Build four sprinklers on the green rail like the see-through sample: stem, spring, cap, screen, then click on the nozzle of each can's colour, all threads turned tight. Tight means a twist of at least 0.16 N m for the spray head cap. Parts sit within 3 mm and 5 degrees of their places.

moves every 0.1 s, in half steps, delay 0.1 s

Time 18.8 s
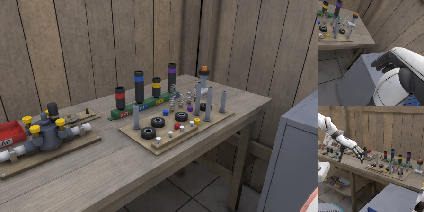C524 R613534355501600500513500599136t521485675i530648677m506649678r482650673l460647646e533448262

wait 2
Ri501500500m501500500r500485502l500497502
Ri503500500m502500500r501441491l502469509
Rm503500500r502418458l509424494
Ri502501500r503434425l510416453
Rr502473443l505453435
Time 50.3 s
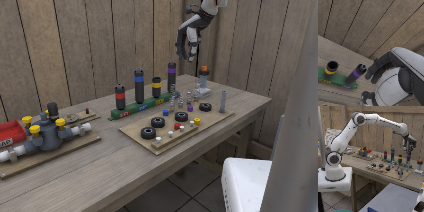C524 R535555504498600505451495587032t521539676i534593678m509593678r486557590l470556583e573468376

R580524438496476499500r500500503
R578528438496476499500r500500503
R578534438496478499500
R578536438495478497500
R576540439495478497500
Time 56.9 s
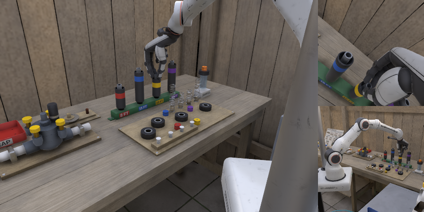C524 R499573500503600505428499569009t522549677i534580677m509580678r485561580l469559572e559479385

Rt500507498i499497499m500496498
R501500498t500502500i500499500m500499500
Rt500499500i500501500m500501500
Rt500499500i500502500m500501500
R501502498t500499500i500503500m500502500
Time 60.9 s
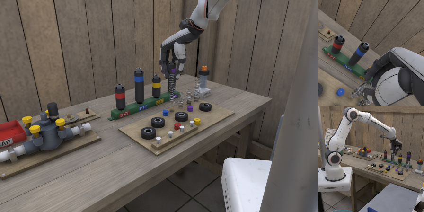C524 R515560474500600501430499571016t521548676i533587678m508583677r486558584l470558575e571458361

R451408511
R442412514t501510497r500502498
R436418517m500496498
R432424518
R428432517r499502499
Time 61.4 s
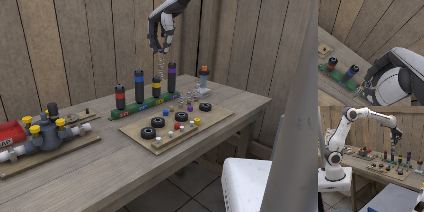C524 R502539477500600501430500571015t521548676i533587678m508583678r486560580l469559573e567459362

R424438518
R428458517
R442482514
R463502509
R482514504
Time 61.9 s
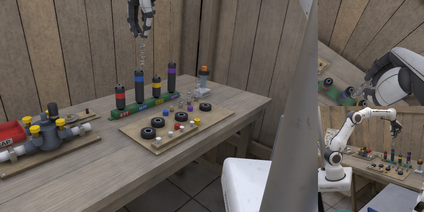C524 R482526483501600500430500571015t521548676i533587678m509583677r485561579l469559573e557468372

R496512501
hold
R501498496502500501500
hold
hold
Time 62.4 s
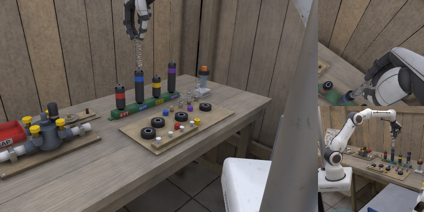C524 R480529483500600501430499571015t521548676i533587678m509583677r485561580l469559573e556468371

R504498499
R506500499499500502500
R508504498497500507500
R508506500497500507500
R506506501499500504500
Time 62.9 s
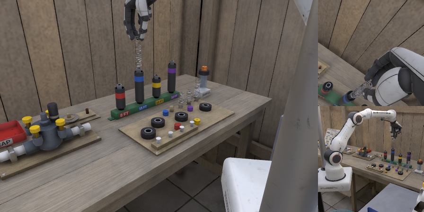C524 R481529483498600500430498571015t521548676i533587678m509583677r485561579l469559573e557468371

R504504499
R501506496
R501506496
R501506498
R501498498
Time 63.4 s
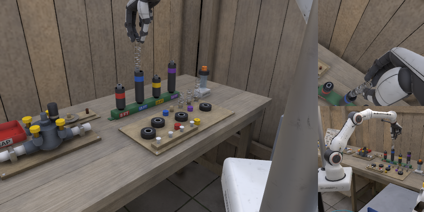C524 R481531484496600500430497571015t521548676i533587678m508583677r485561579l469559573e558468371

Ri499493498m500497499
hold
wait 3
R503498497
R501496498501500498500
R501496498504500493500
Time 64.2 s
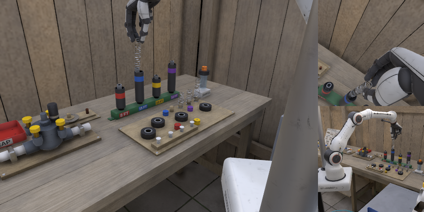C524 R481531484496600500430497571015t521548676i534587678m509583677r485561579l469559573e558468371

R501500496
R501504496
hold
R501496498
hold
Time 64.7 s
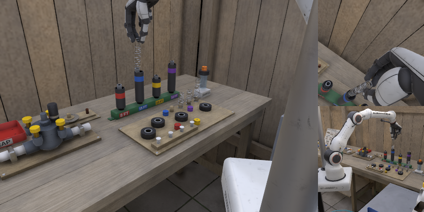C524 R481531483499600502430498571015t521548676i534587678m509583677r485561579l469559573e557468371

hold
hold
hold
hold
Rt500506499i499495499m501499500l500500499
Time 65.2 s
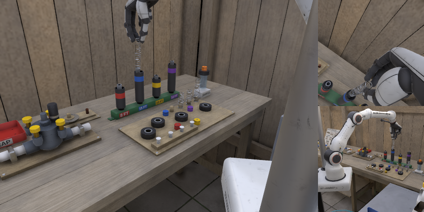C524 R481531483499600502430498571015t521548676i534587678m509583677r485561579l469559573e557468371

R501498498501500498500
R501500498503500495500
R501504498
R501506498
R501496498t501508498i499495498m500498499
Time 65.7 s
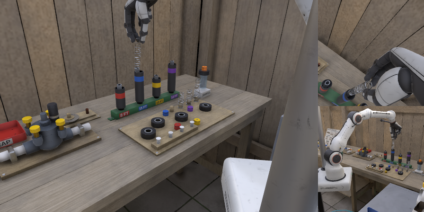C524 R481531484501600503430499571016t521547677i534587678m509584678r485561579l468559572e557468371

hold
Ri499494498
hold
hold
hold
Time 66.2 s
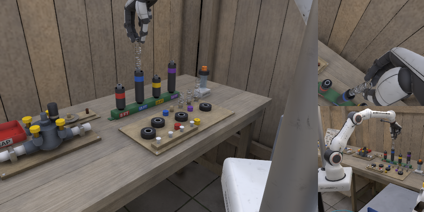C524 R481531484501600503430499571016t521547677i534587678m509584678r485561579l468559572e557468371

R501486498
R501474498
R501470498
R501474498
R503484497
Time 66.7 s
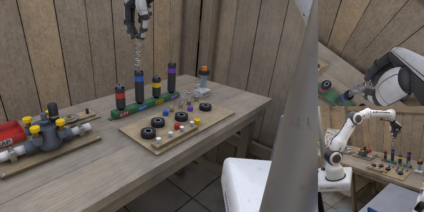C524 R481527484501600503430499571016t521547677i534587678m509584678r485561579l468559572e557468371

hold
hold
Rt502509497
hold
hold
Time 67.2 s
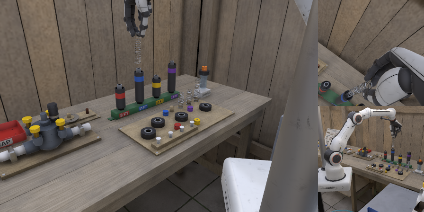C524 R481526484501600503430499571016t521548677i534587678m509584678r485561579l468559572e557468371

Rt502507498
R501500498t501506499i499495499
R500506498500500498500
R500512498499500494500
R499512496501500494500t501507498
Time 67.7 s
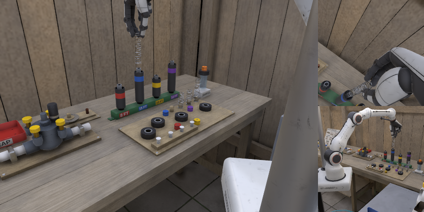C524 R481527484503600502430500571016t522547677i534587678m509584678r485561579l468559572e556469372

R499510496501500496500
R501504498
hold
hold
hold
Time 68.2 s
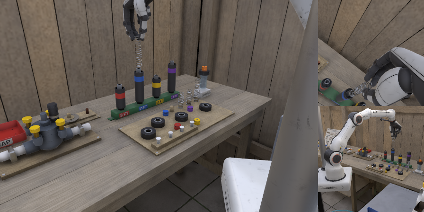C524 R481529484505600502430502571016t522548676i534587678m509584678r485561579l468559572e555469372

R501498498
R501502498
R503506495
R503508495
R501506498
R502506500
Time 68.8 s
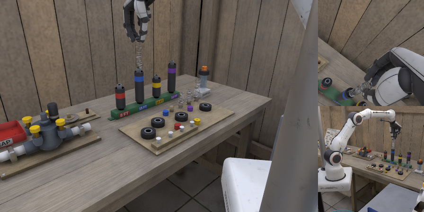C524 R481531483505600502430502571016t522548676i534587678m509584678r485561579l468559572e555469372

R501506498
R501496498
R501496498t501508498
Ri498494498
hold
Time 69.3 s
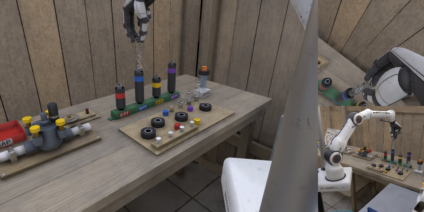C524 R481531484505600502430502571016t522548676i534587678m509584678r485561579l468559572e555469372

hold
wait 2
R503500497500500502500
R503502497501500504500
R503504497501500504500
R503506497t502509498
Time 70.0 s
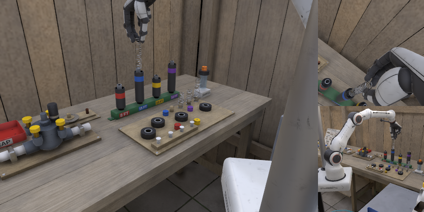C524 R481531484504600503430501571016t522547676i533587678m509583678r485561579l468559572e556468371

R501496498t502510498i499493498
hold
Rt501510497m500498499
hold
hold
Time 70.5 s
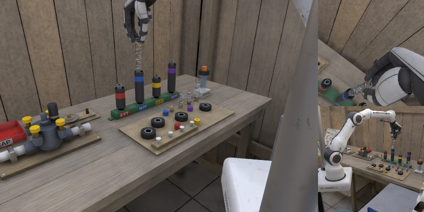C524 R481531484503600503430500571016t522548677i533587678m509584678r485561579l468559572e556468371

hold
R501486498t501506498i499495498m500499500
R501474498
R501470498
R503476495t501506499
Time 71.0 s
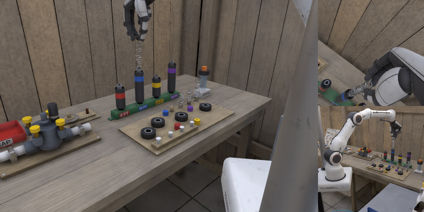C524 R481528484503600503430500571016t522547676i533587678m509584678r485561579l468559572e556468371

R503484497
hold
R501498498
hold
hold
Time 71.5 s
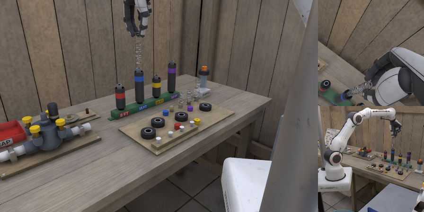C524 R481526484503600503430500571017t521547677i533587678m509584678r485561579l468559572e556468371

hold
hold
R501506498
R500514498501500498500
R500516498
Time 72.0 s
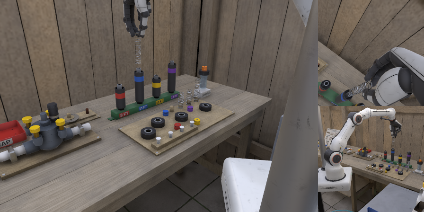C524 R481526484503600503430500571017t521547677i533587678m509584678r485561579l468559572e556468371

R500512498501500498500
R501504498
R501500498
hold
hold
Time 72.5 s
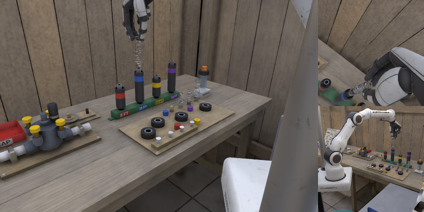C524 R481529484505600504430501571017t522547677i533587678m509584678r485561579l468559572e555468371

R503500497
R503504497
R503506497
R501506498
R501508498502500500500
R501508496
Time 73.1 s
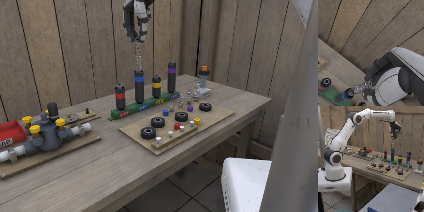C524 R481531484505600504430501571017t522547677i533587678m509584678r485561579l468559572e555468371

R501504496
hold
hold
R503514497
R503532497
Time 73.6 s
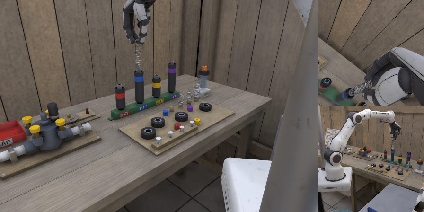C524 R481533484505600505430500571017t522547677i533587678m509584678r485561579l468559572e555468371

R501552498
R502564500
R501574498
R503572497
R503560497t501508498i499494499
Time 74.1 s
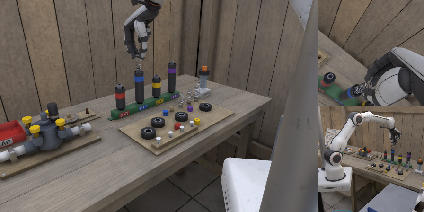C524 R481552484506600504430501571017t522547677i533587678m509584678r485561579l468559572e555469372

R501546498t501510497i499494498m500497499
R501532498i499493498
R501520498t501506498i499495498m500499499
R501508498
hold
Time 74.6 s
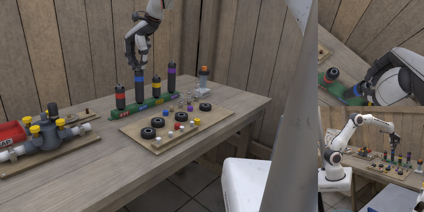C524 R481560484505600504430501571016t522547676i533587677m509584677r485561579l468559572e554471374

Ri499495499
hold
hold
hold
R503498497t500503499i500497499m500499500
Rt500501500i500500499m500499500
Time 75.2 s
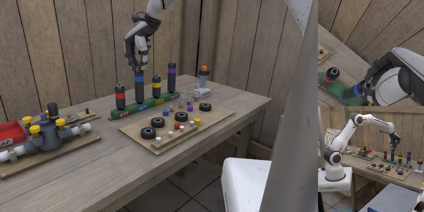C524 R481560484505600504430501571017t522547676i533587678m509584677r485561579l468559572e554471373

Rt500499500i500501500m500501500
Rt500498500i500502500m500502500
R501498498t500498500i500502501m500503500
R501496498t500498500i500503500m500503500
R508480498t500493500i500507500m500509500r500498505l501498505
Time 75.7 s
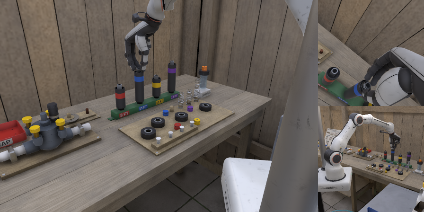C524 R481560484505600505430501571022t521545676i534590678m509586678r485561579l468559572e554471373

R518462498t500493500i500505500m500509500l501498504
R547460499r501497509l501498508
R575476497499498502500r500500506l501499504
R594500498497496503500r500501505
R602522498495496503500r500500503l501500502
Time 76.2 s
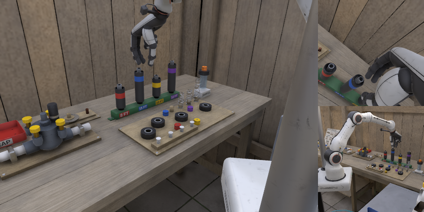C524 R490554484505600505429500571036t521538676i534596678m509596678r486558588l469556580e559467370

R600540497495496503500
R600550497497496503500r500499502l500500502
R594558496497496503500r500499502l500500503
R585564496497496503500
R571568498r500499501
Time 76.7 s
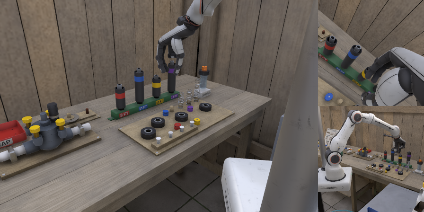C524 R516565483501600502426500568037t521538676i534596678m509596678r486558592l469556583e569464371

R555564497498498500500l501499501
R534552496
R518538498500500500500
R505518497
hold
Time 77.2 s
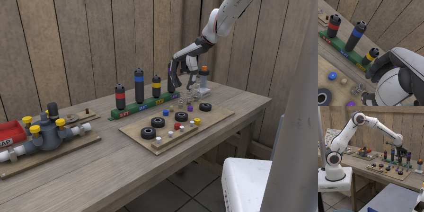C524 R528581483500600500425500567037t521537676i534596678m509596678r486557594l470555585e573467376

hold
hold
R494512499t500502500i500497500m499498500
R487524499t500504500i500495500m499495500
R491528496i500495500
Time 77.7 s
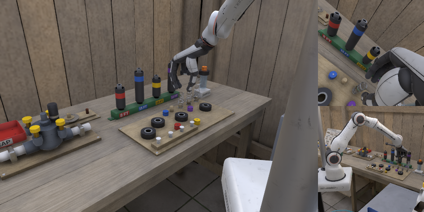C524 R528582483500600500425500567036t521538676i534595678m509595678r486557594l470555585e573468376

R499522496t500504500i500495500m500496500
R501516498t500503500i500495500m500496500
R502510500t500503500i500495500m500496500
R502504500t500503500i500494500m500496500
Rt500504500i500494500m500496500
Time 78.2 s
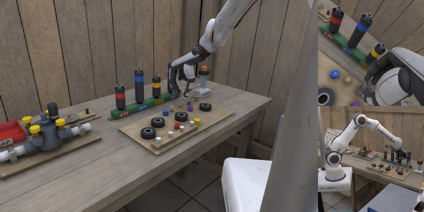C524 R527589483500600500425500567022t521544676i534586678m509588678r486557594l470555585e572470379

Rt500499500i500494500m500495500
Rt500502499i499498499m500500499
Rt501507498i499498498m500499499r500500498l500501498
R501496498t501513497i499497498m500498498r500500496l501500496
R501476498i499495498m500496498r500500496l501501496
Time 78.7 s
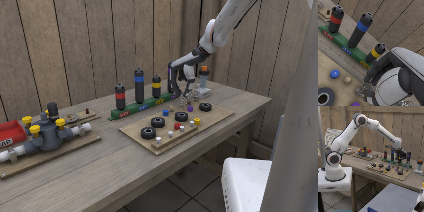C524 R527589483500600500425500567017t521545676i534583678m509585677r486557592l470556583e572470379

R501454498i499494498r500500496l501501496
R500426498r500500496l501501496
R493412496t501509498r500501496
R467408491r500501496l500501497
R441420483500500500500r500501496l500501497
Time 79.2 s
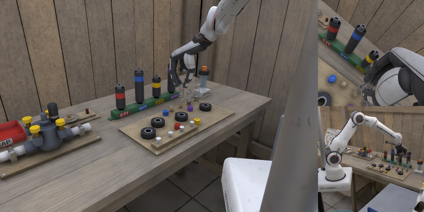C524 R525573483500600501426499567016t521546676i534583678m509585677r486557586l470557577e572464372

R418436476
R410446474r499501497l500501497
R403458472
R400464470r499502498l500501498
R400472470
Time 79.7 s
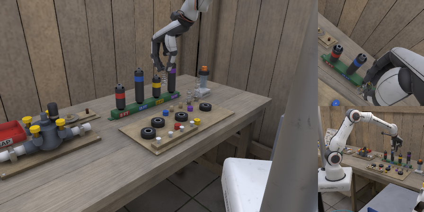C524 R504559477500600501426500567016t521546676i534583678m509585677r486558581l469559573e566462367

R397474471
R397480471r500502499
R399484471
R407488473
R420494476
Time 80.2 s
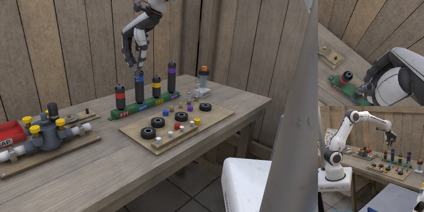C524 R474553469500600500426500567016t521546676i534583678m509585677r486561580l469559572e554465366

R444500482
R464504488
R484502493
hold
R503496497500502502500
